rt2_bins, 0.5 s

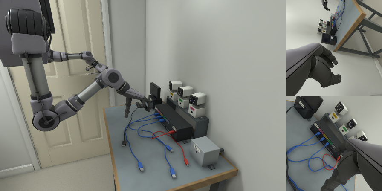R 410 -314 153, 4 -18 -98, 100 -3 4, 96, tips 15 -12 123, 26 105 124, 5 106 125, -11 40 66, -27 37 60. L 488 424 152, 58 0 -81, -19 97 -13, 29, tips 15 -25 124, 22 -69 125, 5 -69 125, -11 -40 66, -27 -38 59. Base. Camera 98 -920 514, 46 81 -37, 87 -49 0

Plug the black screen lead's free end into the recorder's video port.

0 87 124 93 140 131 63 72 128 141 129 127 114 129 128 114 128 128 128 128 128 128 128 128 128 128 128 128 128 177 128 128 128 128 128 128 128 128 128 128 128 128 128 128 128 128 128 128
